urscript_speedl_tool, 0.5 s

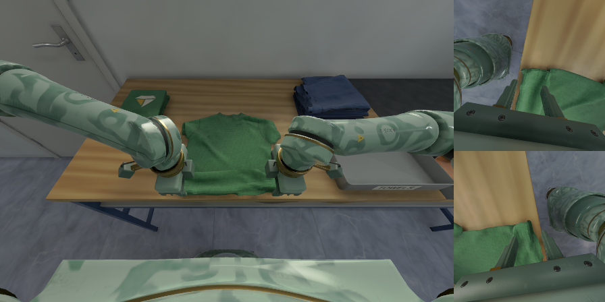R 136 407 173, -1 100 6, 0 6 -100, 47. L -122 407 174, 1 100 7, -1 -7 100, 48. Base. Head 0 55. Camera 471, 0 82 57, 100 0 0

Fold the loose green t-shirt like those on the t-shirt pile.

speedl(in_tool([0.064, -0.123, -0.053, 0.00, 0.00, -0.57]), a=5) # right
rq_move(133) # right
speedl(in_tool([0.064, 0.125, -0.052, 0.00, -0.01, -0.57]), a=5) # left
rq_move(132) # left
set_base([0.000, 0.000, 0.000])
set_head([0.00, 0.00])
